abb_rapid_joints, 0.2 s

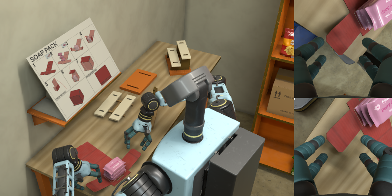R joints 65 59 -78 121 82 -67 6, 413 -120 879, 7 39 -92, 58 73 35, 59, tips 19 -38 131, 19 37 132, -19 39 131, -19 -38 132. L joints 34 46 -37 112 77 -94 100, 422 151 879, -7 -38 -92, -58 -73 35, 62, tips 19 39 131, 19 -39 131, -19 -40 131, -19 39 131. Torso joints 673. Base. Camera -372 733 2021, 51 -61 -60, -77 -64 -1
T_ROB_R: MoveAbsJ [65.1,59.1,-77.7,121.1,82.0,-66.6,5.8], vmax, fine, tool0;
T_ROB_R: g_MoveTo 58.9;
T_ROB_R: Set_thumb [18.6,-37.7,131.1];
T_ROB_R: Set_index [18.6,37.4,131.6];
T_ROB_R: Set_middle [-18.6,39.5,131.3];
T_ROB_R: Set_ring [-18.6,-38.1,131.6];
T_ROB_L: MoveAbsJ [34.3,45.7,-37.1,111.5,77.3,-94.0,100.4], vmax, fine, tool0;
T_ROB_L: g_MoveTo 62.4;
T_ROB_L: Set_thumb [18.6,39.4,130.8];
T_ROB_L: Set_index [18.6,-39.2,131.1];
T_ROB_L: Set_middle [-18.6,-40.1,131.2];
T_ROB_L: Set_ring [-18.6,39.1,131.2];
Set_torso [673.4];
Set_base [0.0,0.0,0.0];

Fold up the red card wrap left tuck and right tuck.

T_ROB_R: MoveAbsJ [63.5,61.2,-77.1,120.0,85.5,-63.9,-13.2], vmax, fine, tool0;
T_ROB_R: g_MoveTo 46.4;
T_ROB_R: Set_thumb [18.6,-29.1,131.1];
T_ROB_R: Set_index [18.6,29.8,131.6];
T_ROB_R: Set_middle [-18.6,28.0,131.3];
T_ROB_R: Set_ring [-18.6,-28.2,131.6];
T_ROB_L: MoveAbsJ [30.4,47.4,-33.8,112.0,78.7,-91.2,111.7], vmax, fine, tool0;
T_ROB_L: g_MoveTo 44.9;
T_ROB_L: Set_thumb [18.6,30.2,130.9];
T_ROB_L: Set_index [18.6,-27.8,131.1];
T_ROB_L: Set_middle [-18.6,-28.1,131.2];
T_ROB_L: Set_ring [-18.6,27.6,131.2];
Set_base [0.0,0.2,0.0];
